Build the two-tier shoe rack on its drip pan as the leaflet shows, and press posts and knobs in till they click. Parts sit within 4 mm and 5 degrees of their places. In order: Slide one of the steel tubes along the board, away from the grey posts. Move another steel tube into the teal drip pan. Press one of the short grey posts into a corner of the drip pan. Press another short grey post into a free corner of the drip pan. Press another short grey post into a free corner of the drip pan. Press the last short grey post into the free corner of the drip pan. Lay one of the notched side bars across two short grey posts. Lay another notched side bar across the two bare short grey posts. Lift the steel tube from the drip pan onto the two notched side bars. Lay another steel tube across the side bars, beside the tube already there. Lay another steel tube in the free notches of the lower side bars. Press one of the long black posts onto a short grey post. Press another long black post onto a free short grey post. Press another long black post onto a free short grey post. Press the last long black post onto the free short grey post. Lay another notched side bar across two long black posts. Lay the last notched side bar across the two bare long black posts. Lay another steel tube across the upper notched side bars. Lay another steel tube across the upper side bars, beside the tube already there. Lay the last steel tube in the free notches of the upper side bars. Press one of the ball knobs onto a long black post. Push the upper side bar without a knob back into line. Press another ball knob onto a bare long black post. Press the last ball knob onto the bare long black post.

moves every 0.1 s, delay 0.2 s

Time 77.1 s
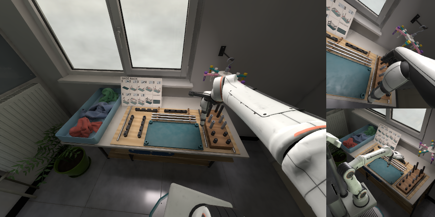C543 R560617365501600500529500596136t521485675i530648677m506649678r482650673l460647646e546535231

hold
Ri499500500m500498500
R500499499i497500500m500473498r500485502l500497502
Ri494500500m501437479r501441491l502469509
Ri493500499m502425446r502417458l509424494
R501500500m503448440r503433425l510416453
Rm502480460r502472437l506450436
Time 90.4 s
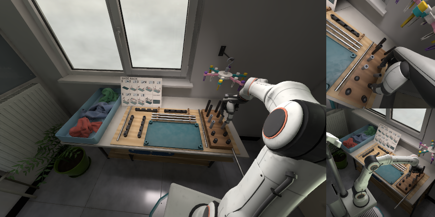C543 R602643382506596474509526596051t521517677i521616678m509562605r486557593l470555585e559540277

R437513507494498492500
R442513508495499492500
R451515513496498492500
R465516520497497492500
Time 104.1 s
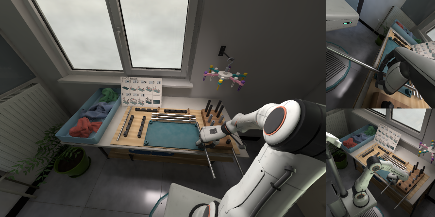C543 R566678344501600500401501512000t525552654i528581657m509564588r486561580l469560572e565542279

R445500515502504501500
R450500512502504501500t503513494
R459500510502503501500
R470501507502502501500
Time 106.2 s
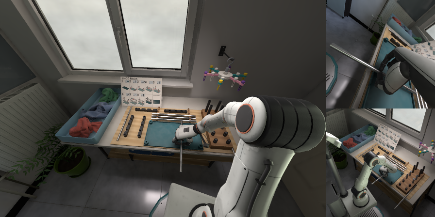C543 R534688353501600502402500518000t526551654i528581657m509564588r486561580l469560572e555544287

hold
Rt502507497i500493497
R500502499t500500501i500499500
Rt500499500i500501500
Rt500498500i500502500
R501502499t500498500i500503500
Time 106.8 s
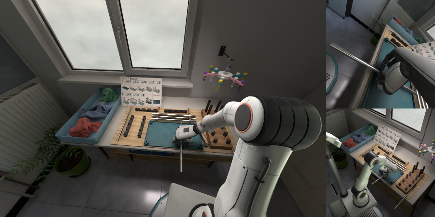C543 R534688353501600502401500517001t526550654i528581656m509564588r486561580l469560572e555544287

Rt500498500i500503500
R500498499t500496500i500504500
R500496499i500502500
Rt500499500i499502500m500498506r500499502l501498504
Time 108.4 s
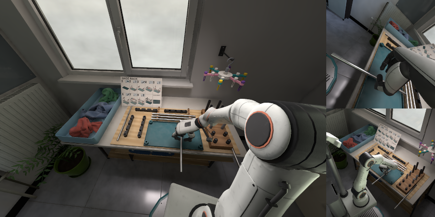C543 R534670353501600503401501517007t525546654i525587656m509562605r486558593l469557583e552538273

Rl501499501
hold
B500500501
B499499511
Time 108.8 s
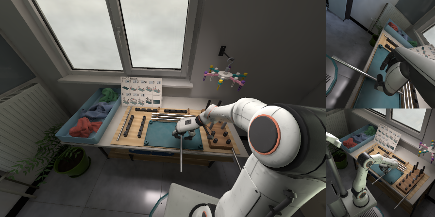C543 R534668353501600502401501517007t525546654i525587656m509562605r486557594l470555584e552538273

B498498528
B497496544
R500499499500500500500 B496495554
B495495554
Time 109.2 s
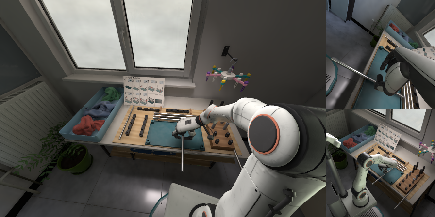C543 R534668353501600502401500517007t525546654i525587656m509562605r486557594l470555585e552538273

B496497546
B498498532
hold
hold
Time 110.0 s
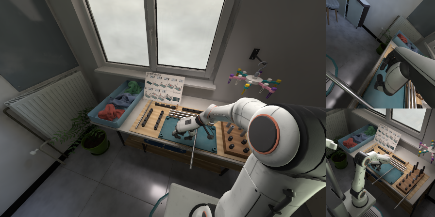C543 R534668353501600502401501517007t525546654i525587656m509562605r486557594l470555585e552538273

R500514499e500514500
R501520499e500520500
R501519499e500521499
R500515499e500518498
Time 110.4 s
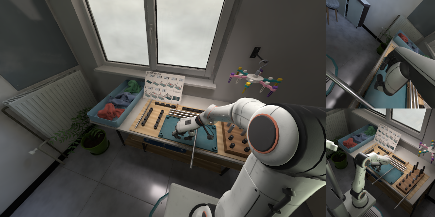C543 R534668353501600502401500517007t525546654i525587656m509562605r486557594l470555585e552538273

R500507499e500509499
hold
R501499500
hold
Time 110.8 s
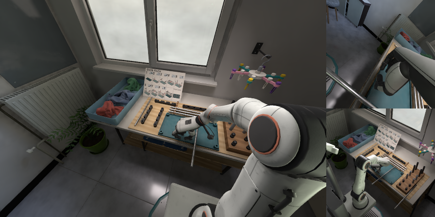C543 R534668352501600502401500517007t525546654i525587656m509562605r486557594l470555585e552538273

hold
R500495499
R500491499
R500492499
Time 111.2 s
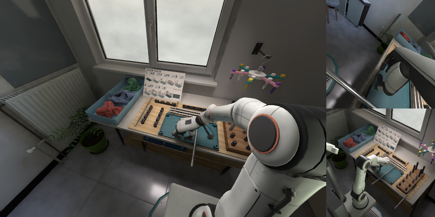C543 R534667353501600502401500517007t525546654i525587656m509562605r486557594l470555585e552538273

hold
hold
hold
Rt500498502i499502503m499500501
Rt500489512i498515514m499501513
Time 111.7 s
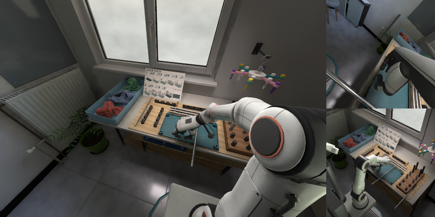C543 R534665353501600502401500517007t525546654i525587656m509562605r486557594l470555585e552537271

Rt499468522i501536522m497520549
Rt498451519i507550516m497551566
Rt500456508i505538504m500580551
Rt498474498i507516498m503557520
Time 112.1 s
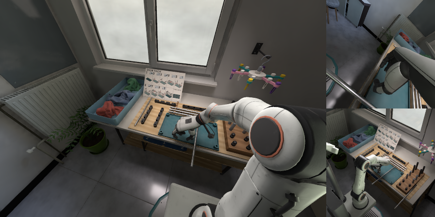C543 R534665353501600502401500517072t523512678i526628680m506583658r486557594l470555585e552537271

Rt498489497i505507498m503534502
Ri504507498m501513499
hold
hold
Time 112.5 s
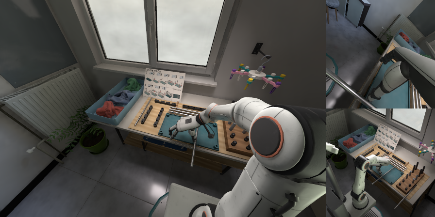C543 R534665353501600502401500517136t521485675i533647678m509647678r486557594l470555585e552537271

hold
R507497501t500509501i500494501m500494500
R515494502500501500500t500515501i500489501m500488500
R520493503500502500500t500514500i500488500m500488500
R523492504500503500500t500511500i500489500m500488500
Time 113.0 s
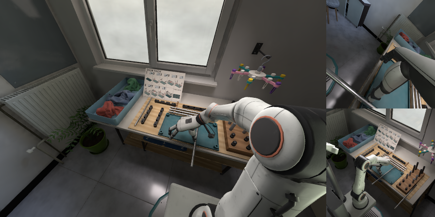C543 R536665353501600502402500517132t521491676i534643678m509645678r486557594l470555585e553537271

R524491505t500512500i500489500m500488500
R524491505500502499500t500514500i500488500m500488500
R523492504499503499500t500513500i500489500m500488500
R523491504t500511500i500489500m500488500
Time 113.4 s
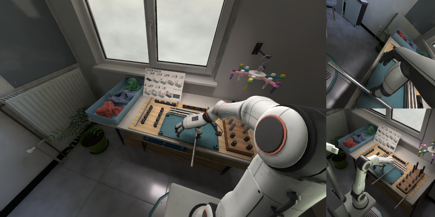C543 R546661355500600502402500521098t521508677i533627678m509628678r486557594l470555585e555538272

R524491504500502500500t500510500i500489500m500488500
R523491504500503500500t500509500i500488500m500488500
R523492505t500508500i500488500m500488500
R524492505499502499500t500508500i500488500m500488500
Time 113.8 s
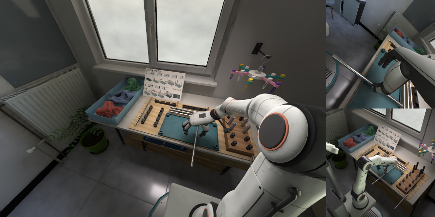C543 R556658357500600502403500524068t521523676i533612678m508612678r486557594l470555585e558538273

R524491505500503499500t500509500i500487500m500488500
R523491504500503500500t500509500i500489500m500489500
R523491504500502500500t500510500i500494500m500495500
R523492505500502499500t500500499
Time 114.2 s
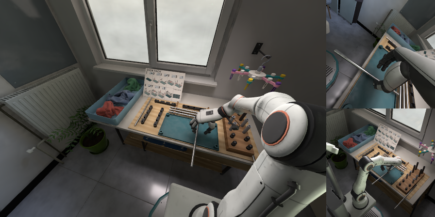C543 R566654360501600501404500528041t521534677i534596678m508596678r486557594l470555585e561539274

R523491504500502499500t501507498i499494498m500495498r500500497l500501498
R523491504499502500500t500503500i500499500m500499500r499500500l500501500
R523491504499503500500t500506499i500497499m500498499r500500499l500500499
R523491504t501513497i499494498m500494498r500501496l500500497
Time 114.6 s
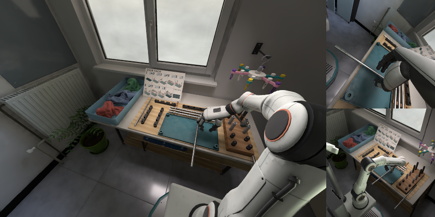C543 R576650362500600501405500531027t522541675i533589677m508590677r486557593l470556583e564541276

R523491504500502499500t500498500i500501500m500501500r500500501l500499501
R523492505500503499500t500503500i500499500m500499500r500501500l501500500
R523491505t499493503i501505502m500504502r500500503l501500502
R523491504500502500500l500500501
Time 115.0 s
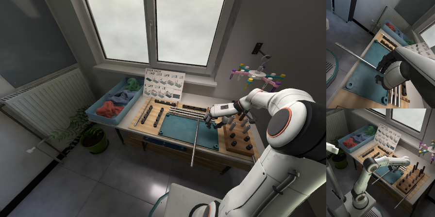C543 R586647365501600500406501535020t522547675i533587677m508588676r486557592l469555583e568542278

R524491504500503500500
R523492504l500500501
R523491504500502499500
R522491504500503499500
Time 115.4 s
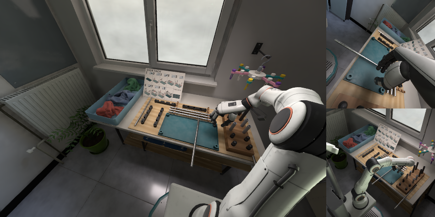C543 R597643367500600500408500539027t521542677i534590678m508591678r486557594l469555584e573545281

R523491504
R523491504500502500500
R523491504500503500500
R523491504
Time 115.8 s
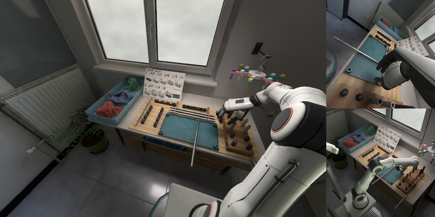C543 R607639369501600500409501541027t521542677i534590678m508591678r486557594l469555585e577548284

R523491504500502499500
R522491504500503500500
R522491504
R521493504500502499500
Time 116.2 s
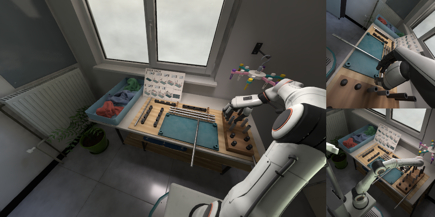C543 R617636372500600499411501545027t521542677i534590678m508591678r486557594l469555585e583552286

R517497503500502499500
R513502502
R507510501
R502517500
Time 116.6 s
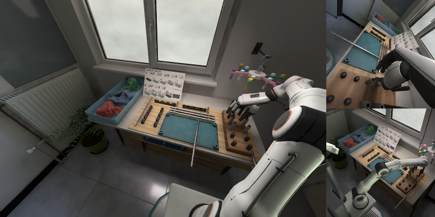C543 R625634373500600499412501548027t521542677i534590678m508591678r486557594l469555585e587556289

R500520499
R499519499500501500500
R499511499
hold
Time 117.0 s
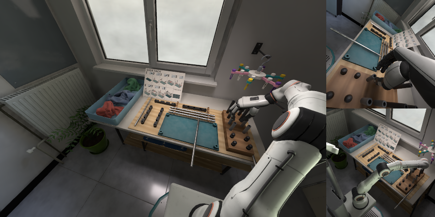C543 R627641374500600499412501548027t521542677i534590678m508591678r486557594l469555585e589557290

hold
hold
hold
R500509498500500499500
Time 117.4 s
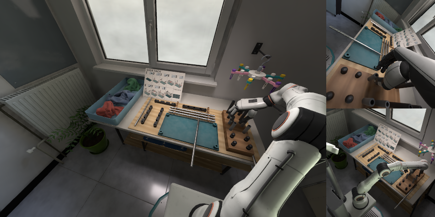C543 R627643374500600499413501548027t521542677i534590678m508591678r486557594l469555585e589557290

R501518498
R501520498
R500517498
R499509499
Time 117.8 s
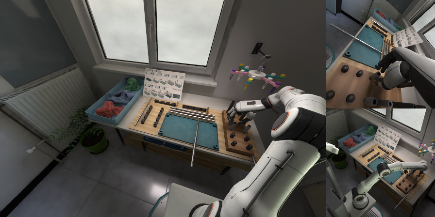C543 R627650373501600499412501548027t521542677i534590678m508591678r486557594l469555585e589558291

hold
hold
hold
hold
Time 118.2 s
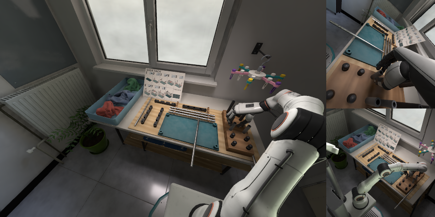C543 R627652373501600499412501548027t521542677i534590678m508591678r486557594l469555585e590559291

R499499499t500507500i500494500m500495500
R498498499
Rt500506500i500494500m500495500
Rt500506500i500494500m500495500
R499500500t500503500i500494500m500495500
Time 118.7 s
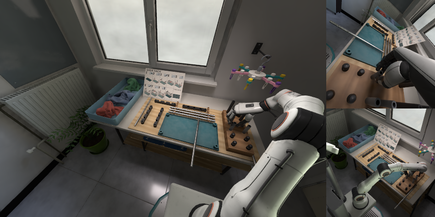C543 R627652373501600499412501548015t521548677i534585678m508586678r486557594l469555585e589558291

Rt500503499i500498499m501500500
Rt501509497i499497498m500499498r500500498l501500498
R499498499t502515495i499495497m500496497r500500496l501501496
R499486499t502516495i498492497m499493497r500500496
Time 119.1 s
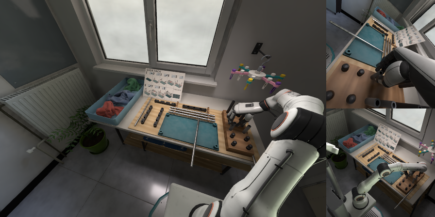C543 R627652374501600499412501548012t521550677i534583678m509584678r486557593l470555584e589558291

R499475500r500500496l501501496
R495475503500501500500r500500496l501501497
R489484508500502500500r500500496l501501497
R479493516500505500500r500501496l500501497
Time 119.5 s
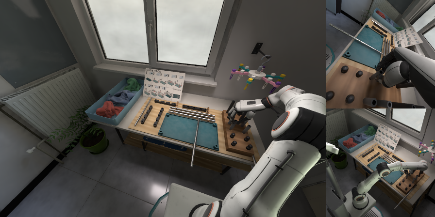C543 R626644374501600499413501549010t521552676i534583678m508584677r486557588l470557579e588557290

R471500523500507500500
R465503527500508500500r500501496l500501497
R464504528501508500500
R472506522501507500500t503514496r499501497l500501497
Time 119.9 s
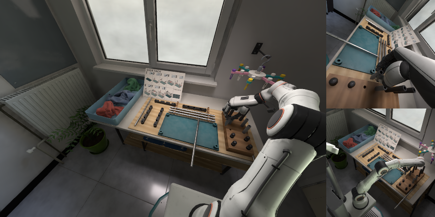C543 R614644384501600498418502557010t521552676i534583678m508584677r486558584l470558575e582554291

R482509514501505500500
R492511506r499502498
R497512501
R500507499
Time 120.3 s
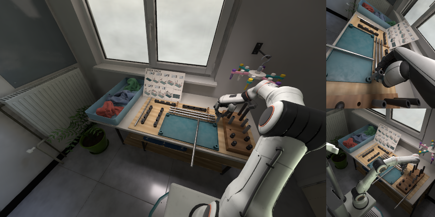C543 R606647391501600498422502563010t521552676i534583678m508583677r486559580l469559573e579554293

hold
R500499499
hold
hold
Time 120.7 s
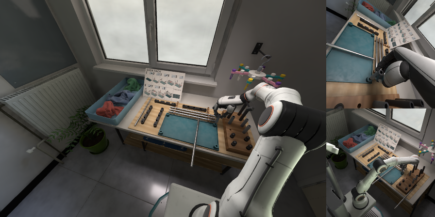C543 R606649391501600499422501563010t521552676i534583678m508583677r486560580l469559572e579554293

hold
R501501498501500501500
R502504498
R502506498500500501500
R501505499500500501500
R500504499
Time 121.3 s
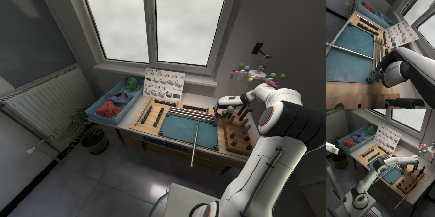C543 R606651390500600500422500563010t521552676i534583678m508583677r486560580l469559572e580555294

R500504499
hold
R500500499
hold
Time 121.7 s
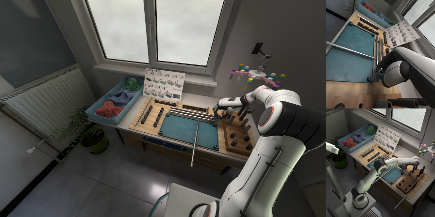C543 R607653390499600500422499563010t521552676i534583678m508583677r486560580l469559572e581555294

hold
hold
R499505499t504522492i498487496m500490496r500501500
R499510499t504528489i497484494m500488494
R500513499m500488494
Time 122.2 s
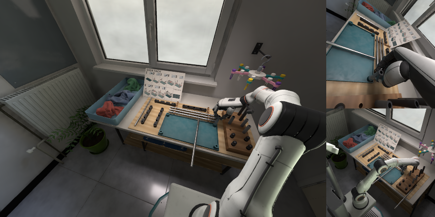C543 R607654390499600500422499563009t521552676i534582678m508583677r486560580l469559572e581556294

R500512499t504528489i496484494m500487494r500501499
R500513499
R500517498
R500517499
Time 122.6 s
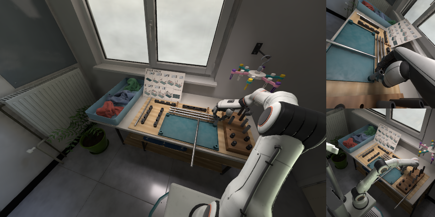C543 R607657391499600500422499563009t521552676i534582678m509583677r486561580l469559572e581557296

R500516499
R500511499
R500506499
R500502499
R500498499
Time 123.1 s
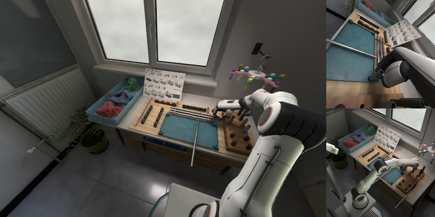C543 R607657391499600501422499563009t521552676i534581678m509583677r486561580l469559572e581556295

R500498499
hold
hold
R500497499
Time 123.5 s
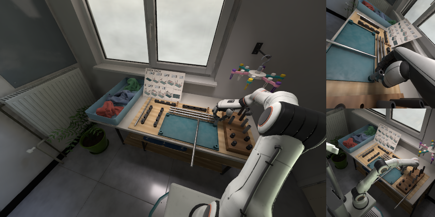C543 R607657390499600500422499563009t521552676i534582678m509583677r486561580l469559572e581556295

hold
hold
R500497499
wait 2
R500498499t502515495i498492497m499493497
R500499499t500499500i500499500m500499500
Ri500501500m500501500
Rt500499500i500502500m500502500
Rt500499500i500502500m500502500
Rt500498500i500502500m500503500
R500498499t500493500i499507500m500508500r500497504l501498504
